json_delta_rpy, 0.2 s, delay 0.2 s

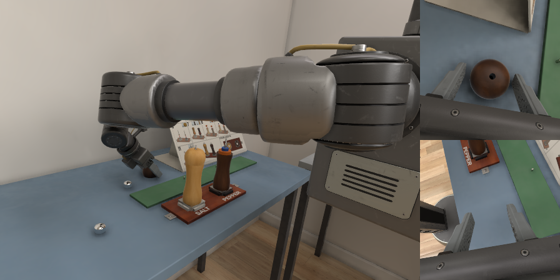R 440 -242 163, 5 64 -76, 100 -8 0, 52. L 690 125 19, 6 -64 -76, -100 -9 0, 72. Camera -19 605 392, 65 -71 -28, -72 -69 9

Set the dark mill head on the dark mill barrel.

{"left": {"grip": 0.40}}
